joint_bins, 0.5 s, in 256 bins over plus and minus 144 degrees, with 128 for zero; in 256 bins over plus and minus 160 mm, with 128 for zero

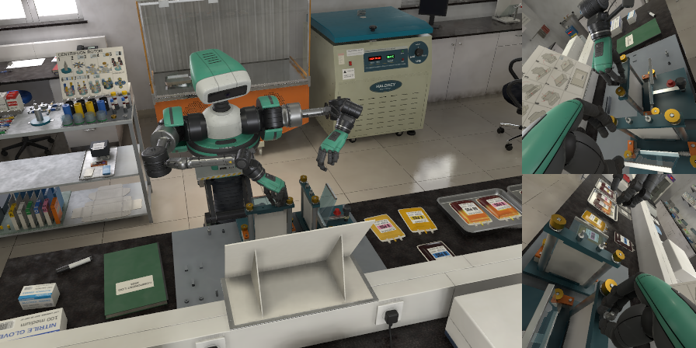R joints 100 17 -85 89 95 -59 -4, 479 124 219, 1 1 -100, 27 96 1, 2, tips 15 39 123, 25 56 125, 6 57 124, -10 42 57, -22 41 51. L joints 121 86 -89 103 121 -84 -37, 426 341 315, 0 1 -100, -50 86 0, 34, tips 15 -22 124, 24 -72 125, 6 -71 125, -10 -40 66, -21 -39 59. Torso joints 239. Base. Camera 1816 -170 1187, -84 15 -52, 21 98 -4

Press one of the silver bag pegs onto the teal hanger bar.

129 128 128 128 129 128 128 10 126 111 134 130 136 131 128 137 132 128 128 128 128 129 127 128 128 128 128 128 128 128 92 128 128 128 128 128 128 128 128 128 128 128 128 128 128 128 128 128 128 128
